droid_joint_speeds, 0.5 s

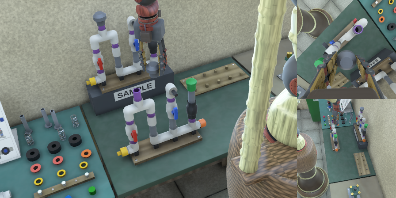R joints -31 8 27 101 -1 43 -110, 468 262 374, 1 -1 -100, 61 79 0, 51. Torso joints 411. Base. Camera -493 565 1087, 73 -21 -65, -34 -94 -9

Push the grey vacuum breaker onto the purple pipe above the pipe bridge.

[-0.29, 0.06, -0.02, -0.08, 0.00, 0.04, 0.29, 0.68, 0.000, 0.000, 0.000, 0.000]
